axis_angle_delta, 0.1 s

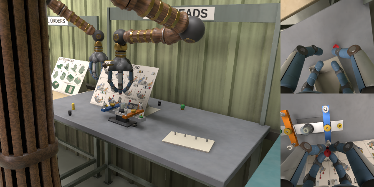R 476 -9 156, 0 0 -100, 77 64 0, 18, tips 0 -18 178, 19 0 177, 0 20 177, -19 0 178. L 686 397 138, 0 0 -100, 93 36 0, 42, tips 0 31 179, 31 0 178, 0 -30 179, -30 0 179. Base. Camera -523 -940 507, 76 60 -26, 63 -78 3

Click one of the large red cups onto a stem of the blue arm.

right position: -0.2 0.5 -0.6; rotation: 0.99 -0.09 0.05 0.3; gripper: 0.3; thumb: 0.0 1.3 -0.7; index: -1.8 -0.1 -1.1; middle: 0.0 -1.9 -1.1; ring: 1.9 0.0 -1.1
left position: 0.0 -0.1 0.0; rotation: 0.99 -0.04 -0.14 0.1; thumb: 0.0 0.0 0.0; index: 0.0 -0.1 0.0; middle: 0.0 0.0 0.0; ring: 0.0 0.0 0.0
base: 0.0 0.0 0.0
